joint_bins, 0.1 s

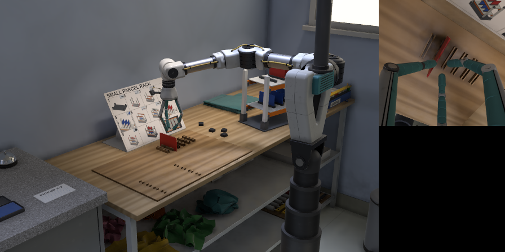R joints 93 6 -101 60 97 -81 146, 706 14 116, -1 0 -100, -4 -100 0, 25, tips 0 -19 199, 16 9 199, -16 10 199. Torso joints 369. Base. Camera -733 1627 945, 59 -72 -36, -78 -63 0

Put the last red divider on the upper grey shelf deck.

127 128 128 128 127 129 128 36 128 128 128 128 128 128 128 128 128 128 128 128 128
